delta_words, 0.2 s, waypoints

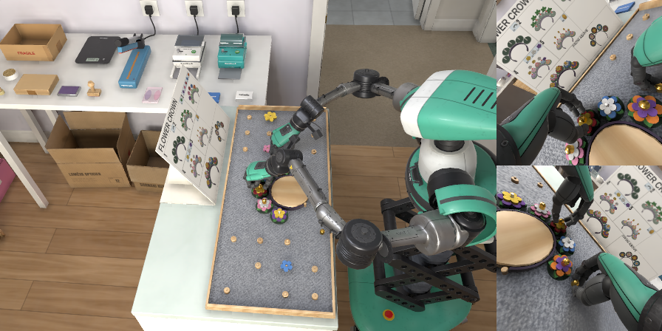R 69 1166 1028, 0 100 -1, -97 0 -26, 6, tips 15 36 124, 24 60 125, 6 55 124, -10 40 63, -21 39 57. L -14 1142 888, 0 100 0, 91 0 -41, 22, tips 15 -28 125, 23 -65 126, 6 -64 125, -10 -39 64, -21 -39 58. Base. Camera 1190, -3 76 65, 100 5 0

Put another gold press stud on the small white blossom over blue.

R up 6 close 6t501508497i499494498m500497498r500500498l501501498 L right 1 up 9 near 1 open 1t500500500i500500500m500500500r500499502l500500500 B500500500
